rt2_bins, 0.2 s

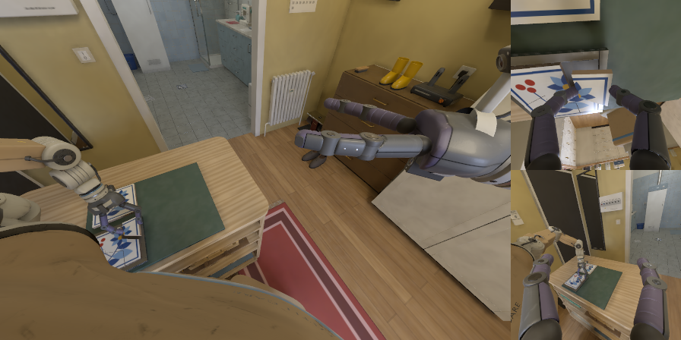R 278 49 534, 11 99 -8, 97 -12 -20, 126, tips 0 -74 146, 0 74 147. L 137 548 58, -10 -34 -93, 79 -60 13, 46, tips 0 28 146, 0 -35 146. Base. Camera 71 60 649, 61 23 -75, 38 -92 2

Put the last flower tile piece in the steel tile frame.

0 128 128 128 128 128 128 0 128 128 128 128 128 128 129 128 125 127 126 128 191 128 128 128 128 128 128 128 128 128
